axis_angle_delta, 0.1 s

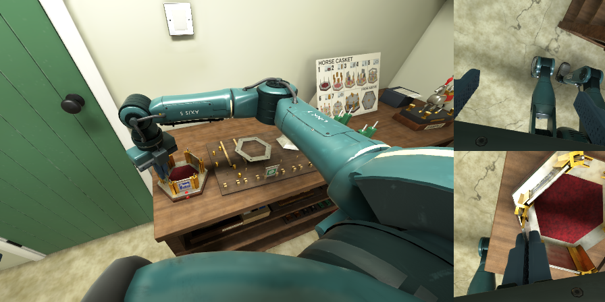R 469 -28 92, -1 1 -100, 33 -94 -1, 2. L 304 263 233, 1 0 -100, 0 -100 0, 110. Base. Head -29 43. Camera 101 -41 484, 63 -36 -69, -49 -87 0

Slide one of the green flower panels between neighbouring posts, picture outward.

right position: 0.0 0.0 -0.6; gripper: 0.0
base: 0.0 0.0 0.0
